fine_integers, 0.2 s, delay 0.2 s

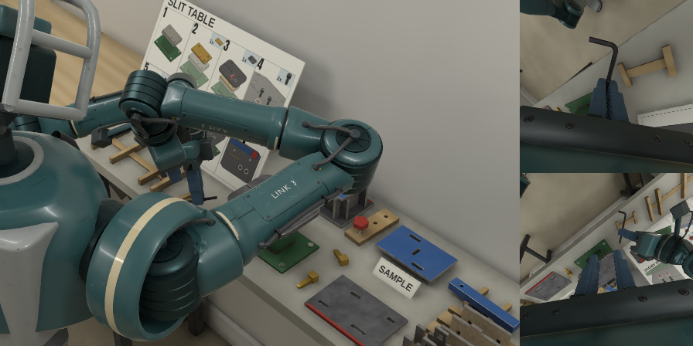R 333 -24 239, 37 11 -92, 52 80 31, 22. L 459 20 66, -21 -28 -94, 87 37 -31, 4. Base. Camera -498 -694 1070, 67 40 -62, 52 -86 0
33308,-2419,23880,8494,26647,3184,2216,45923,2011,6640,-16524,-25830,5572,440,0,0,0

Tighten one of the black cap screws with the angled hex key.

33337,-2428,23871,8496,26644,3179,2216,42618,1005,9100,-4573,-26060,9757,0,-10,7,-1
